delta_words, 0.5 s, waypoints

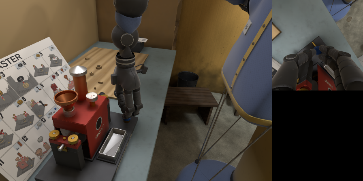R -23 427 523, 1 100 -4, 54 -4 -84, 7, tips 0 -16 176, 15 14 177, -15 14 177. Camera 1293, 1 55 84, 100 -3 0

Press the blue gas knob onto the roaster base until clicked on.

R down 16 away 2 tipaway 1 open 5t500499501i500503503m500504503
